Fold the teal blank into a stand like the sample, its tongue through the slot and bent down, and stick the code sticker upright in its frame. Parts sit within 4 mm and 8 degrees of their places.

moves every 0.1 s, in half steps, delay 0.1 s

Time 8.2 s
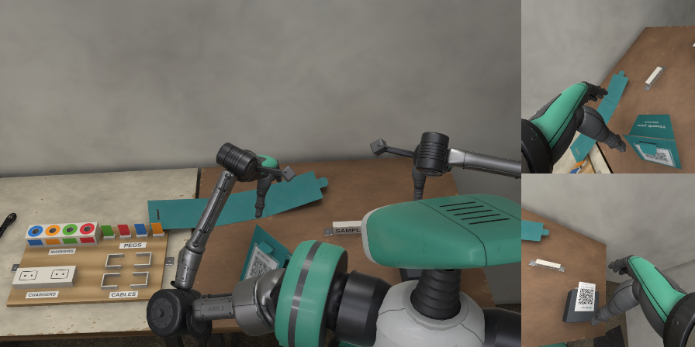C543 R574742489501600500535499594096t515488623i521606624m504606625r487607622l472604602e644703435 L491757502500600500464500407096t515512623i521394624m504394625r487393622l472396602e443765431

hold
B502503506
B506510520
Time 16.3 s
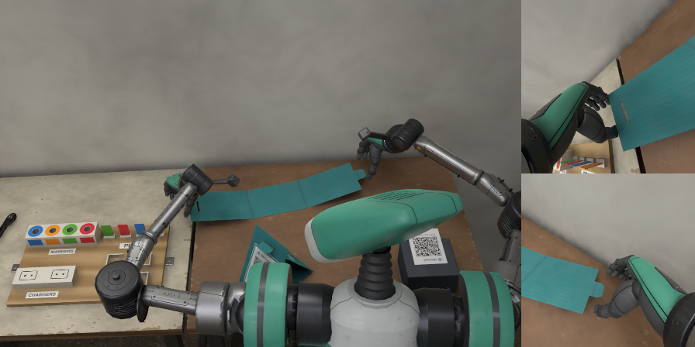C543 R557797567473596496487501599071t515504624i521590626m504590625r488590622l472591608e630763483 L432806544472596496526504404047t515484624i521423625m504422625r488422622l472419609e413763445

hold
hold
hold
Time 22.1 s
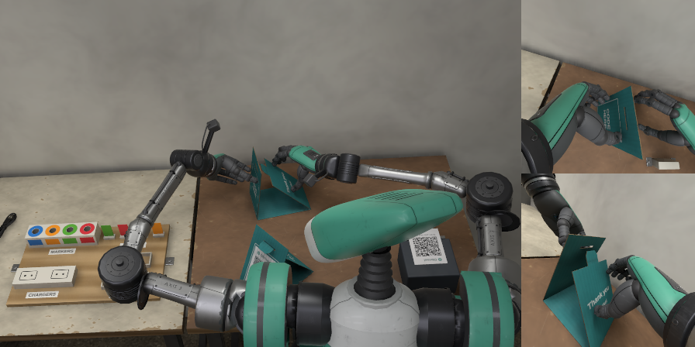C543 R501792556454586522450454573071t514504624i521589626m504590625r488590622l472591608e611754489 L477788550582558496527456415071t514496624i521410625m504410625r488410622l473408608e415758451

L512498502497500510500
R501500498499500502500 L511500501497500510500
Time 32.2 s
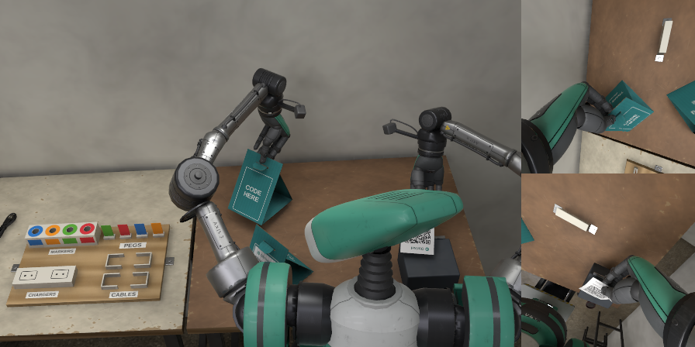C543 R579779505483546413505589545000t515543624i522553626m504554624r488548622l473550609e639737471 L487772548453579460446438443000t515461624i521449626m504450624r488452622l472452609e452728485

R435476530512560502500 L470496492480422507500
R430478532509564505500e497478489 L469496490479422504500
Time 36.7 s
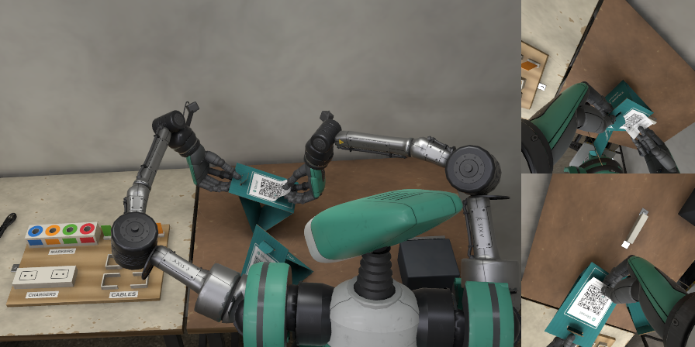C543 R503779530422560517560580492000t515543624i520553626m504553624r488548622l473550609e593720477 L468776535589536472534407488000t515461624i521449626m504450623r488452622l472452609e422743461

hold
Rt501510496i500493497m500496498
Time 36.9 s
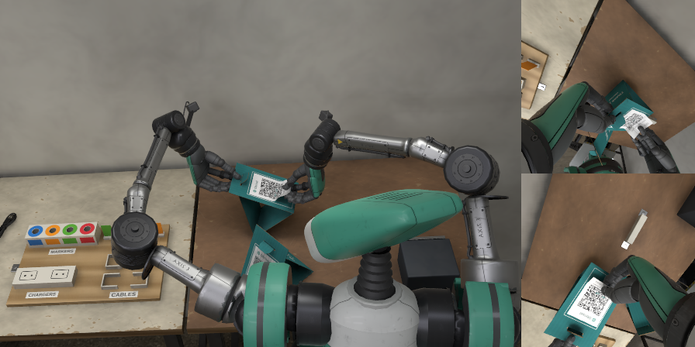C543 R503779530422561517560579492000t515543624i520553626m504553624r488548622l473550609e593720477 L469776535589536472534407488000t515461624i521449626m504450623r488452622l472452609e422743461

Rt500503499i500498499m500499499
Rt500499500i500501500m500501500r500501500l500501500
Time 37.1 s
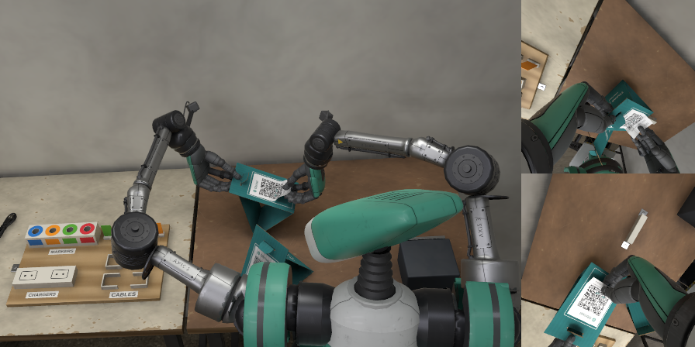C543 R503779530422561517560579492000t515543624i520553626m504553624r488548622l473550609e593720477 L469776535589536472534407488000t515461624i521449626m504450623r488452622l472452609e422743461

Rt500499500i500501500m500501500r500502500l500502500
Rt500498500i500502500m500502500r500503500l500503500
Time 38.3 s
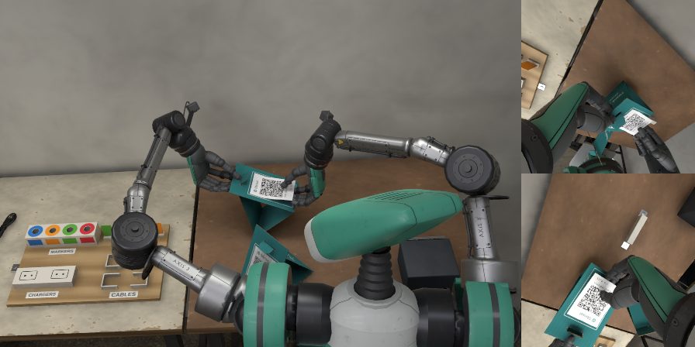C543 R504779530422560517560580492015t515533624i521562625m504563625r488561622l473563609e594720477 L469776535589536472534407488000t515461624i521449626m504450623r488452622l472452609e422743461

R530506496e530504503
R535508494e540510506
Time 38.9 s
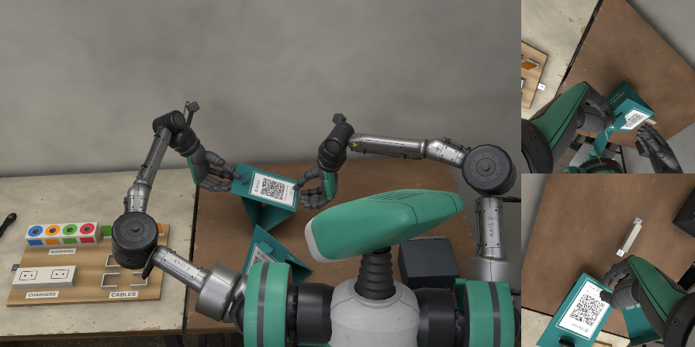C543 R511781529422560517560580492014t515533624i521561625m504562625r488561622l473563609e602720477 L469776535589536472534407488000t516462624i521450626m504450623r488452622l472452609e422743461

R500500500
hold
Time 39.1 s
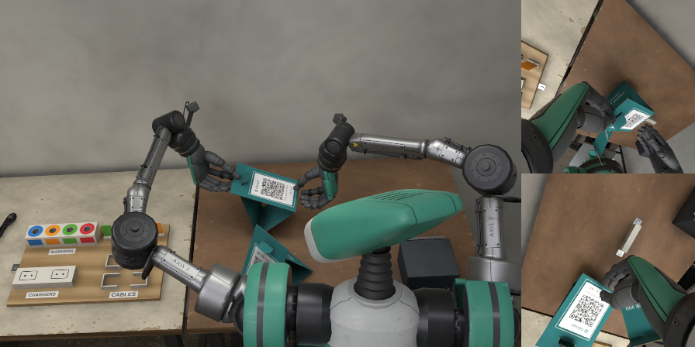C543 R511781529422561517560579492013t515533624i521561625m504561625r488561622l473563609e602720477 L468776535589536472534407488000t516462624i521450626m504450623r488452622l472452609e422743461

R500498500501500503500
R494490499501502514500
R487484499504504525500
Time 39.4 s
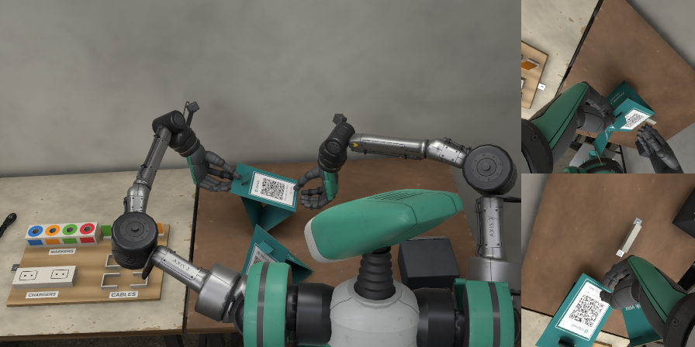C543 R511781529422560517560580492013t515533624i521561625m504561625r488561622l473563609e602721477 L469776535589536472534407488000t516462624i521450626m504450623r488452622l472452609e422743461

R473486499503504527500
R458492497503502520500
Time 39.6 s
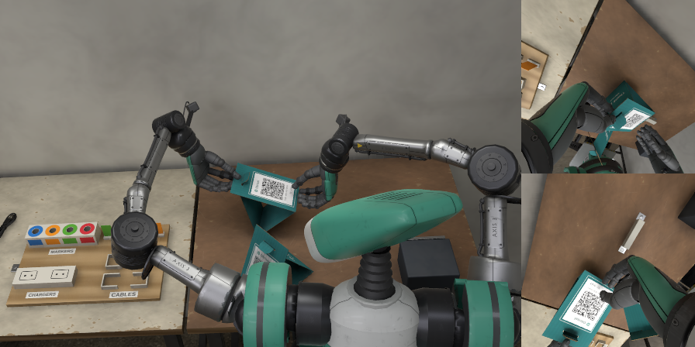C543 R509779529417552519552585492013t515533624i521561625m504561625r488561622l473563609e605721477 L468776535589536472534407488000t516462624i521450626m504450623r488452622l472452609e422743461

R446496498501502510500
R442494502
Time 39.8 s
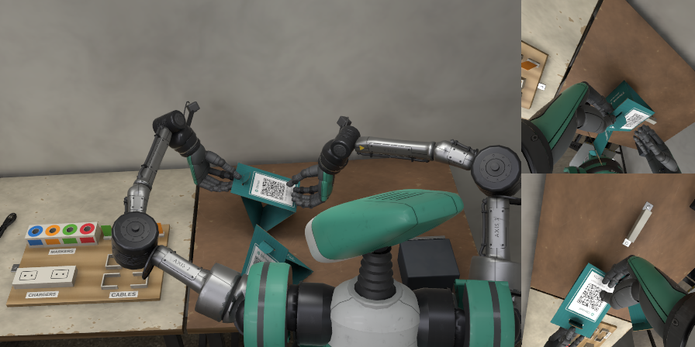C543 R505778529413545520545589493013t515533624i521561625m504561625r488561622l473563609e605722478 L469776535589536472534407488000t516462624i521450626m504450623r488452622l472452609e422743461

R438486504
R439482507
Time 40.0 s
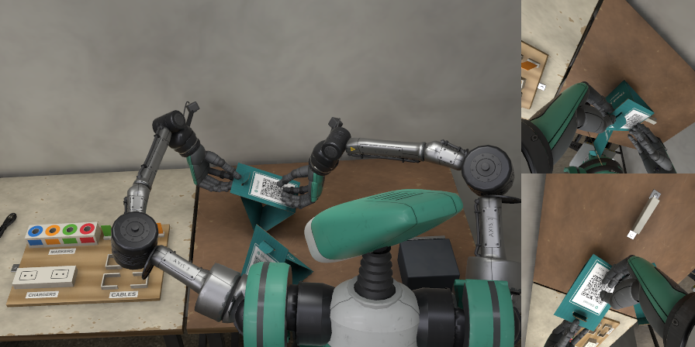C543 R499777529413544521544590493012t515533624i521561625m504560625r488561622l473563609e600723479 L469776535589536472534407488000t516462624i521450626m504450623r488451622l472452609e422743461

R439480507e444518510
R445482513e452534517
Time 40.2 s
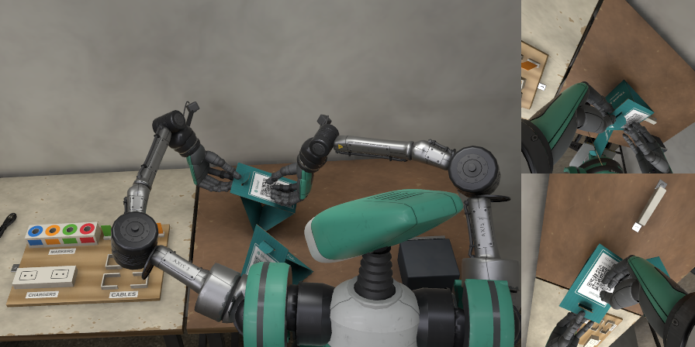C543 R492775530413545521544589493012t515533624i521561625m504559625r488561622l473563609e594724480 L469776535589536472534407488000t516462624i521450626m504450623r488451622l472452609e422743461

R465488531501500503500m500502501e465544522
R490496547e479552525 L500500500
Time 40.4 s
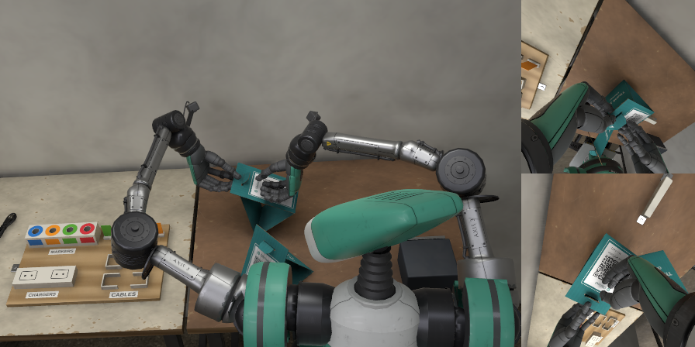C543 R486773532413545521544589493012t515533624i521561625m504559625r488561622l473563609e588727481 L468776535589536472534407488000t516462624i521450626m504450623r488451622l472452609e422743461

R516506545m500503501e502542522 Lt499486495
R536514534m500503501e525536521
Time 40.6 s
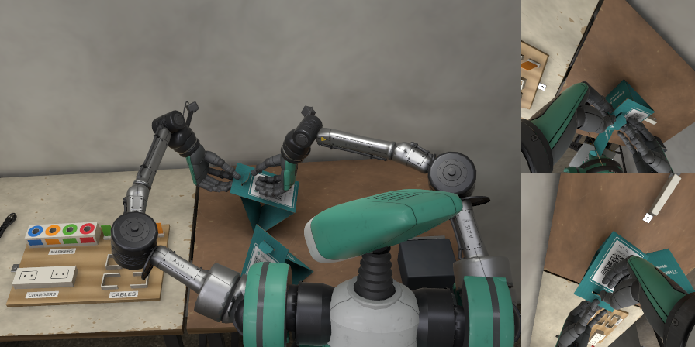C543 R485772536413544520544590493012t515533624i521561625m504559625r488561622l473563609e586732484 L468776535589536473534407488000t516462624i521450626m504450623r488452622l472452609e422743461

R551516515e552530518
R561522497500500500500m500504501e567524515
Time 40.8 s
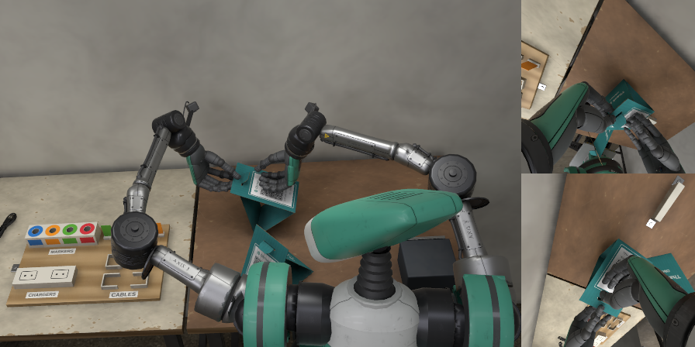C543 R488773540412544521543590493012t515533624i521561625m504559625r488561622l473563609e588736486 L468776535589536473534407488000t515462624i521450626m504450623r488452622l472452609e422743461

R562522487
R557516479m500505502
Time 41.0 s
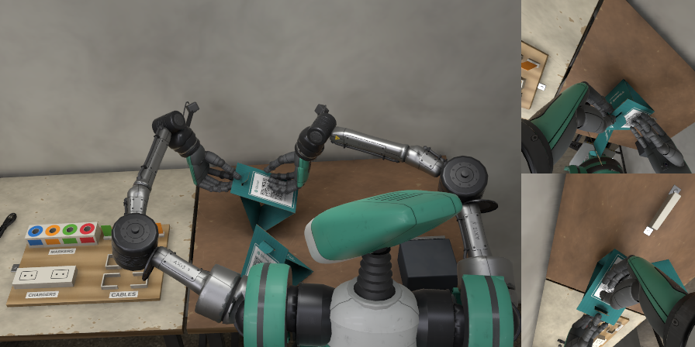C543 R494776540412544521543590493012t515533624i521561625m504559625r488561622l473563609e595739487 L468776535589536473534407488000t515462624i521450625m504450623r488452622l472452609e422744461

R560504471
R560488470m499500500
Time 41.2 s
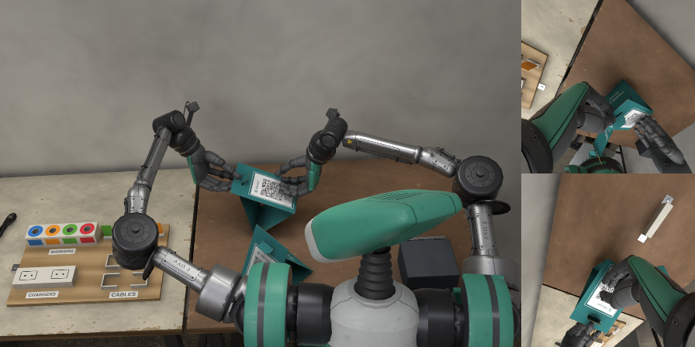C543 R501778538412544521543590493014t515533624i521561625m504562626r488561622l473563609e603739487 L469776535589536472534407488000t515462624i521450625m504450623r488452622l472452609e422744461

R554480477m500498499
R542482487m500497499
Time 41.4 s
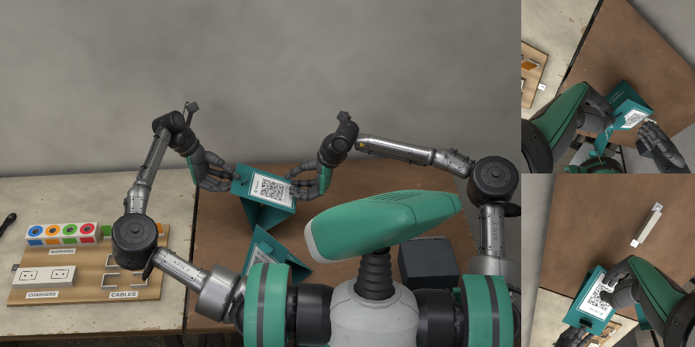C543 R507777534412544521543590493014t515533624i521561625m504563626r488561622l473563609e610738485 L468776535589536472534407488000t515462624i521450625m504450623r488452622l472452609e422744461

R522490494
hold
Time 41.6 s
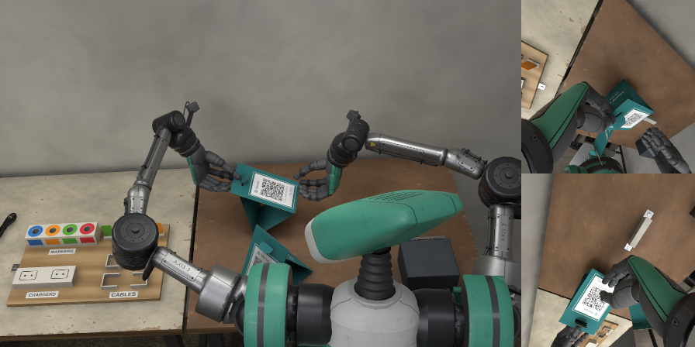C543 R512775533412544521543590493013t515533624i521561625m504562626r488561622l473563609e615737484 L469776535589536472534407488000t515462624i521450625m504450623r488452622l472452609e422744461

hold
hold
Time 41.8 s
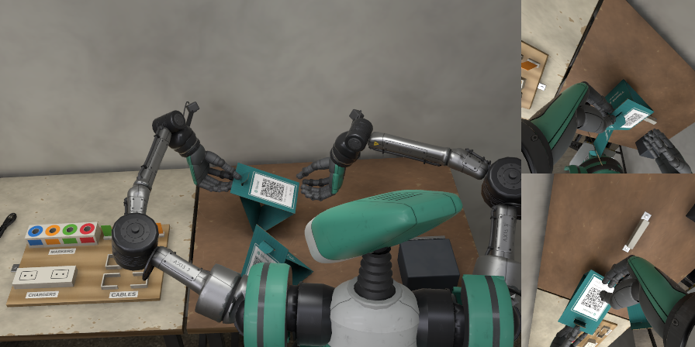C543 R513774532412544521543590493013t515533624i521561625m504561625r488561622l473563609e616737483 L468776535589536472534407488000t515462624i521450625m504450623r488452622l472452609e422744461

R507496499t500497500i500503500m500503500r500503500l500503500 L515494497501500510500
R516490500t500491500i500508500m500509500r500508500l500509500 L530488496503500520500
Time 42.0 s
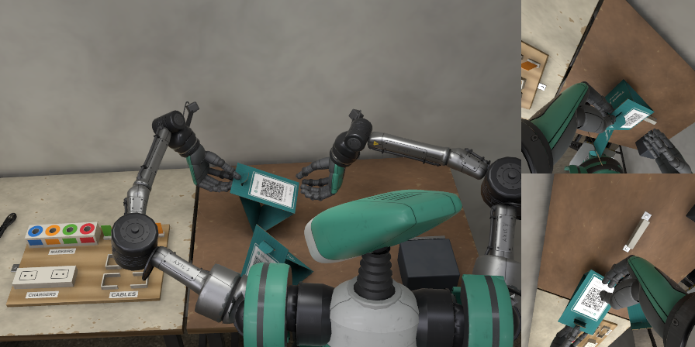C543 R513774532412544521543590493013t515533624i521561625m504560625r488561622l473563609e616737484 L468776535589536472534407488000t515462624i521450625m504450623r488452622l472452609e422744461

R532484500t500486500i500513500m500514500r500510500l500511500 L545486493502500529500
R545478502i500511500r500510500l500511500 L555488492504500534500
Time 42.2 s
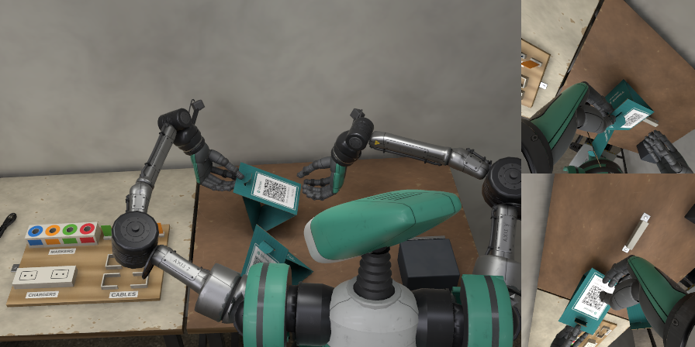C543 R514774532413544521543590493019t515530624i521564625m504564625r488565622l472567609e617737483 L471775535586543473540410487000t515462624i521450625m504450623r488452622l472452609e423742461

R560472504r500507500 L562492491505500540500
R569468504 L567494491504500541500
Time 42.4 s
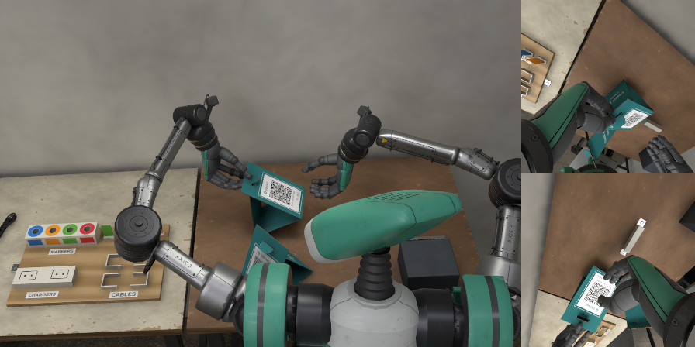C543 R519771533412544521543590493037t515521624i521573625m504573625r488572622l472574609e620737482 L477774534580554473552416485000t515462624i521450625m504450623r488452622l472452609e425738462

R573466504e550494473 L568500492503500543500
R573466504 L568506492503500543500e553448532
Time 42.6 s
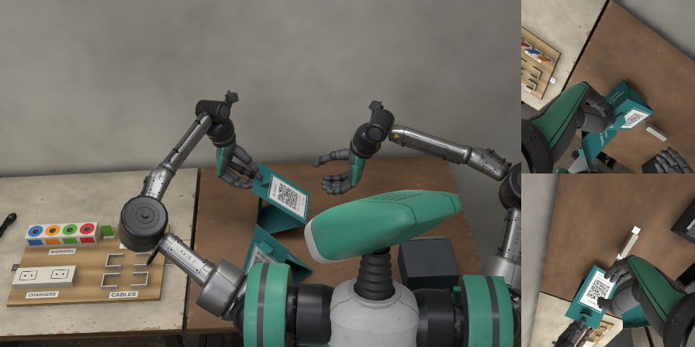C543 R526768533413544521543590493041t515519624i521575625m504575625r488575622l472577609e626737479 L483774533571566475564425483000t515462624i521450625m504450623r488452622l472452609e429732464

R571466503 L564512492505502540500t500486495i500508497r500501500
R564472504 L557516493505502537500
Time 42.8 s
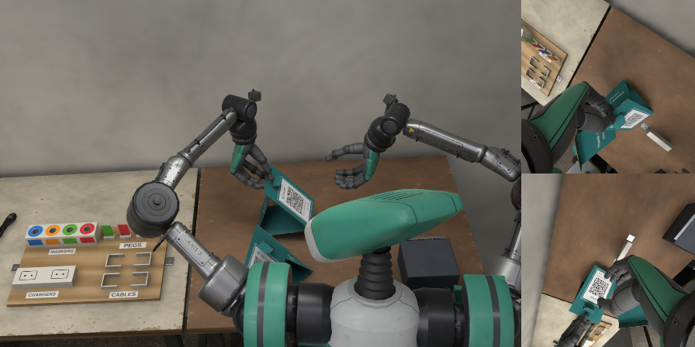C543 R534764533412544521543590493041t515519624i521575625m504575625r488575622l472577609e631736476 L490775532559577476576437482000t515462624i521450625m504450623r488452622l472452609e435725467

R548476504 L547514494503500531500
R530484503 L535512494502500524500
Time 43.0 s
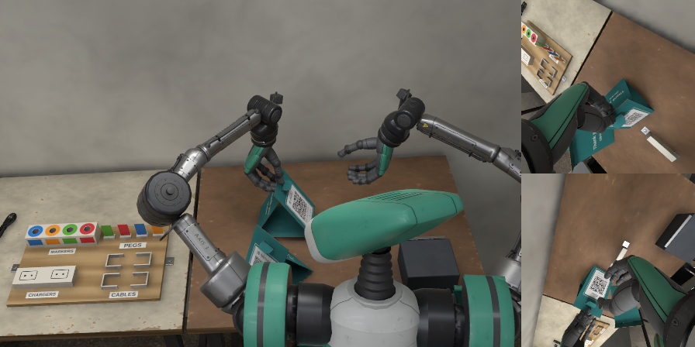C543 R542761533412544521543590493042t515519624i521575625m504575625r488575622l472577609e635737473 L496777531547585477583449480000t515462624i522450626m504450624r487451622l472452609e441721470

R513492501 L518506496
L505502498501500503500
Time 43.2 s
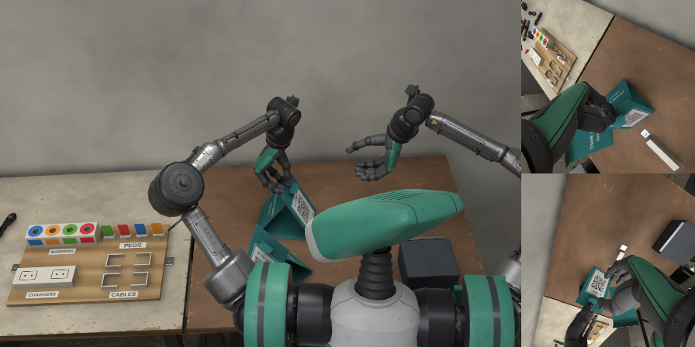C543 R545759534412544521543590493042t515519624i521575625m504575625r488575622l472577609e637737472 L499778531538590478588457480000t515462624i522450626m504450624r487451622l472452609e447718472

hold
hold
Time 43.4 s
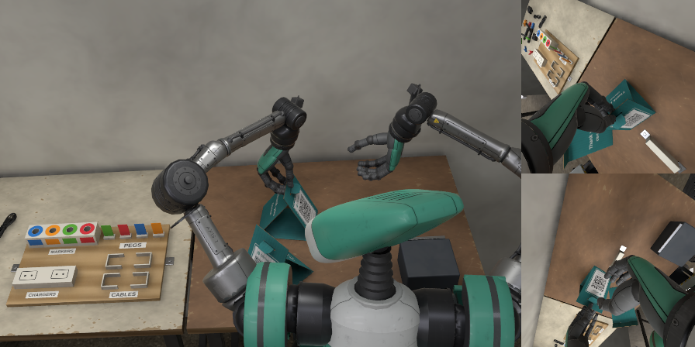C543 R546759534412544521543590493042t515519624i521575625m504575625r488575622l472577609e637737472 L500778531537590478589459479000t515462624i522450626m504450624r487451622l472452609e448717473

Lt500489496i499506498r500502499
L499502497t500496499i499502499r500501500
Lt500501500i500499500m500499500r500499500
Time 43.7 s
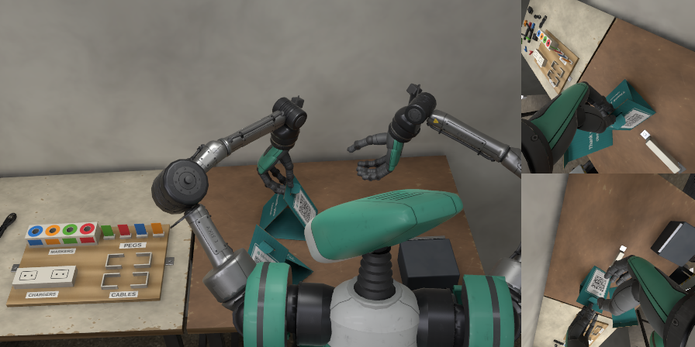C543 R546759534413544521543590493042t515519624i521575625m504575625r488575622l472577609e637737472 L500778531537590478589459480000t515462624i522450626m504450623r487451622l472452609e448717473

L499500502t500501500i500498500m500498500r500498500l500498500
L498496503t500501499i501494501m500497500r500497500l500497500
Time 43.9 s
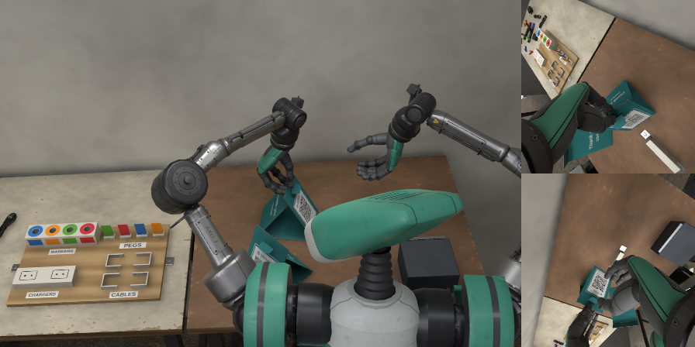C543 R546759534413544521543590493042t515519624i521575625m504575625r488575622l472577609e637737472 L500778530537590478589459480000t515464625i522451625m504450623r487451622l472452609e448717473

L496490503t500501499i501494501m500497500r500497500l500496500
L492480502t500504500i501490501m500494501r500494500l500493500
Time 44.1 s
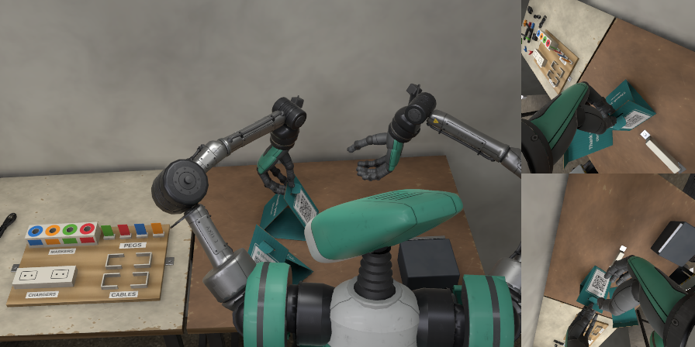C543 R546759534413544521543590493042t515519624i521575625m504575625r488575622l472577609e637737472 L500778531537590478589459480001t515465625i522451625m504448623r487449622l472450609e448718473

L486472504t500510500i500487499m500488501r501487500l499486501
L473468503t500514500i499486499m500486501r501483500l500480500
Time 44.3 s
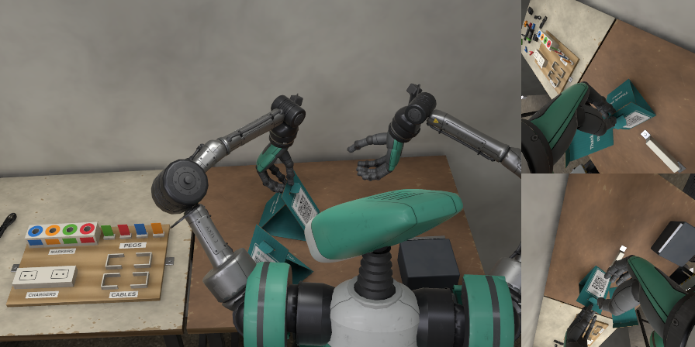C543 R546759534413544521543590493042t515519624i521575625m504575625r488575622l472577609e637737472 L499776531537590478589459479005t515466624i522447627m504445624r487447622l472447609e448717472

L461468501t500514500i499483499m500485501r500482499l500485500
L440470496t500507500i499487500m500489501l501490500
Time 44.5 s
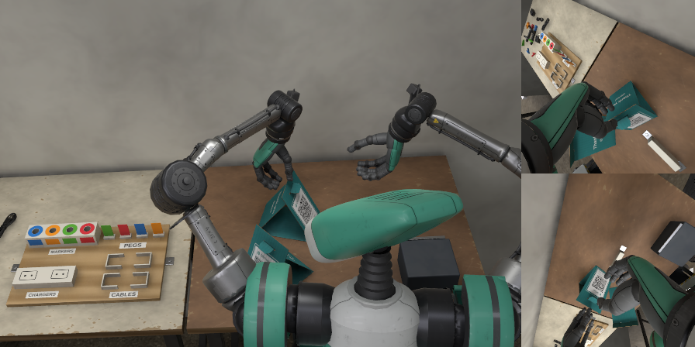C543 R546759534412544521543590493042t515519624i521575625m504575625r488575622l472577609e637737472 L497773532537590478589459479022t515474624i522438625m504436624r488436622l472435610e447717471

L422472493l501493500
L409474490r500498500
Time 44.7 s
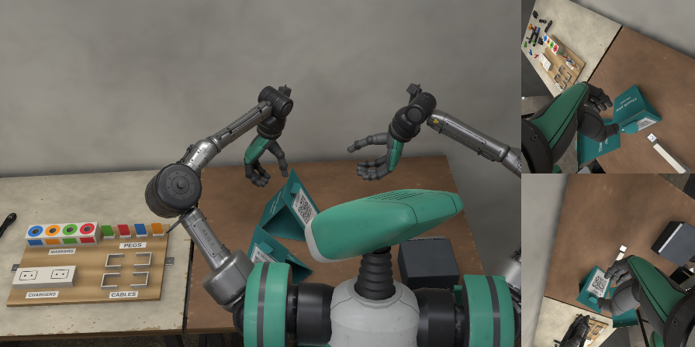C543 R546759534412544521543590493042t515519624i521575625m504575625r488575622l472577609e637737472 L491770532537590478589459479039t515481624i521428625m504428625r487427621l472427610e444717469

L406478489
L423482489
